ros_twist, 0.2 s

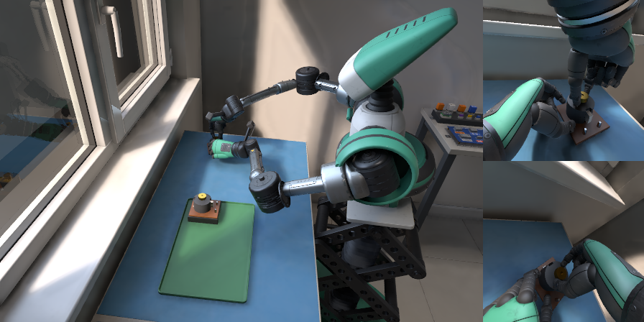R 623 -216 57, 1 -2 -100, 79 -61 2, 16, tips 16 25 124, 15 68 125, 7 45 63, -10 43 56, -22 41 51. L 604 -181 26, 41 -61 -69, -91 -33 -25, 24, tips 17 -20 125, 15 -74 126, 6 -44 74, -10 -40 66, -21 -39 60. Base. Camera 195 963 835, 21 -79 -58, -96 -29 4

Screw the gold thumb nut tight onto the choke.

right_twist: {linear: {x: 0.000, y: 0.001, z: 0.000}, angular: {x: -0.01, y: 0.04, z: 1.99}}
right_gripper: {position: 0.017}
right_thumb: {thumb_x: 0.000, thumb_y: 0.000, thumb_z: 0.000}
right_index: {index_x: 0.000, index_y: 0.000, index_z: 0.000}
right_middle: {middle_x: 0.000, middle_y: 0.000, middle_z: 0.000}
right_ring: {ring_x: 0.000, ring_y: 0.000, ring_z: 0.000}
right_little: {little_x: 0.000, little_y: 0.000, little_z: 0.000}
left_twist: {linear: {x: -0.002, y: 0.002, z: 0.004}, angular: {x: 0.00, y: 0.00, z: 0.00}}
left_gripper: {position: 0.038}
left_thumb: {thumb_x: 0.000, thumb_y: 0.000, thumb_z: 0.000}
left_index: {index_x: 0.000, index_y: 0.000, index_z: 0.000}
left_middle: {middle_x: 0.000, middle_y: 0.000, middle_z: 0.000}
left_ring: {ring_x: 0.000, ring_y: 0.000, ring_z: 0.000}
left_little: {little_x: 0.000, little_y: 0.000, little_z: 0.000}
cmd_vel: {linear: {x: 0.000, y: 0.000}, angular: {z: 0.00}}
